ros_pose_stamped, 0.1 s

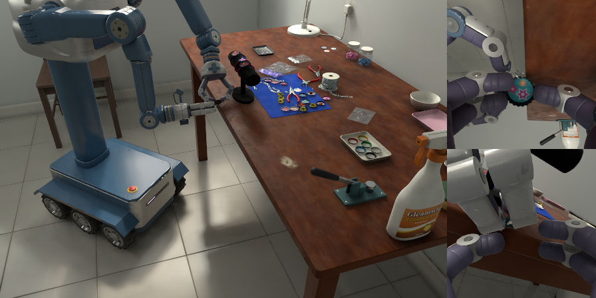R 628 -3 755, 79 60 7, 50 -71 50, 30, tips 0 -24 130, 12 23 131, -12 23 131. L 629 17 764, 42 -51 -75, 76 64 0, 20, tips 0 19 130, 12 -15 129, -12 -20 131. Camera 1230 -1018 1411, -40 71 -58, 88 48 -2
right_pose: {position: {x: 0.6277, y: -0.0027, z: 0.7548}, orientation: {x: -0.569, y: -0.377, z: -0.730, w: 0.046}}
right_gripper: {position: 0.0303}
right_thumb: {thumb_x: 0.0000, thumb_y: -0.0243, thumb_z: 0.1295}
right_index: {index_x: 0.0115, index_y: 0.0231, index_z: 0.1310}
right_middle: {middle_x: -0.0115, middle_y: 0.0231, middle_z: 0.1310}
left_pose: {position: {x: 0.6291, y: 0.0169, z: 0.7637}, orientation: {x: 0.394, y: 0.849, z: -0.150, w: 0.320}}
left_gripper: {position: 0.0198}
left_thumb: {thumb_x: 0.0000, thumb_y: 0.0193, thumb_z: 0.1302}
left_index: {index_x: 0.0115, index_y: -0.0149, index_z: 0.1287}
left_middle: {middle_x: -0.0115, middle_y: -0.0203, middle_z: 0.1307}

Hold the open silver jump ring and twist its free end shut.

right_pose: {position: {x: 0.6279, y: -0.0030, z: 0.7546}, orientation: {x: -0.569, y: -0.376, z: -0.730, w: 0.046}}
right_gripper: {position: 0.0301}
right_thumb: {thumb_x: 0.0000, thumb_y: -0.0243, thumb_z: 0.1292}
right_index: {index_x: 0.0115, index_y: 0.0237, index_z: 0.1306}
right_middle: {middle_x: -0.0115, middle_y: 0.0237, middle_z: 0.1306}
left_pose: {position: {x: 0.6282, y: 0.0165, z: 0.7630}, orientation: {x: 0.394, y: 0.849, z: -0.150, w: 0.320}}
left_gripper: {position: 0.0054}
left_thumb: {thumb_x: 0.0000, thumb_y: 0.0150, thumb_z: 0.1284}
left_index: {index_x: 0.0115, index_y: -0.0152, index_z: 0.1286}
left_middle: {middle_x: -0.0115, middle_y: -0.0139, middle_z: 0.1283}
